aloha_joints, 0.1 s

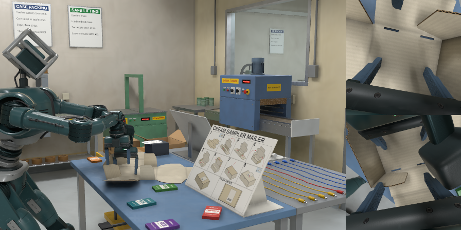R joints 79 25 -84 96 79 -92 -14, 456 -65 890, 3 0 -100, 100 -10 3, 86. L joints 76 25 -93 84 93 -61 -40, 484 14 818, -4 -39 -92, -100 10 0, 90. Torso joints 365. Base. Camera 573 -1798 1327, 8 99 -13, 100 -8 -1
[1.324, 0.430, -1.631, 1.458, 1.622, -1.069, -0.705, 0.82, 1.378, 0.434, -1.461, 1.683, 1.376, -1.611, -0.241, 0.78, 0.365, 0.000, 0.000, 0.000]

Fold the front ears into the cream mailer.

[1.308, 0.425, -1.644, 1.450, 1.610, -1.057, -0.712, 0.82, 1.370, 0.420, -1.472, 1.636, 1.366, -1.601, -0.272, 0.78, 0.363, 0.000, 0.000, 0.000]
